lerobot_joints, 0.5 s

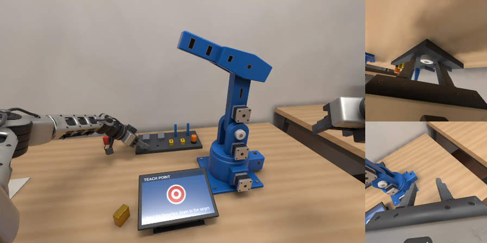R joints 112 29 -96 97 70 -62 -124, 576 -40 273, 71 25 -66, 35 -94 2, 49. L joints 91 76 -116 62 -37 36 -59, 530 567 35, 68 -19 -71, 27 96 0, 51. Torso joints 239. Base. Head 35 25. Camera 115 53 445, 74 52 -42, 57 -82 0
{"right_j1.pos": 112.3, "right_j2.pos": 29.0, "right_j3.pos": -96.4, "right_j4.pos": 97.0, "right_j5.pos": 70.5, "right_j6.pos": -61.5, "right_j7.pos": -124.2, "right_grip.pos": 44, "left_j1.pos": 91.2, "left_j2.pos": 76.5, "left_j3.pos": -116.0, "left_j4.pos": 61.8, "left_j5.pos": -36.6, "left_j6.pos": 35.5, "left_j7.pos": -59.4, "left_grip.pos": 46, "t1.pos": 238.7, "forward.pos": 0.0, "left.pos": 0.0, "turn_left.pos": 0.0, "pan.pos": 35.0, "tilt.pos": 25.0}

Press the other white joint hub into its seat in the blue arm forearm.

{"right_j1.pos": 112.3, "right_j2.pos": 29.0, "right_j3.pos": -96.4, "right_j4.pos": 97.0, "right_j5.pos": 70.5, "right_j6.pos": -61.5, "right_j7.pos": -124.2, "right_grip.pos": 44, "left_j1.pos": 91.7, "left_j2.pos": 76.6, "left_j3.pos": -116.1, "left_j4.pos": 61.9, "left_j5.pos": -37.2, "left_j6.pos": 35.8, "left_j7.pos": -58.9, "left_grip.pos": 18, "t1.pos": 238.6, "forward.pos": 0.2, "left.pos": 0.1, "turn_left.pos": 0.0, "pan.pos": 35.0, "tilt.pos": 25.0}
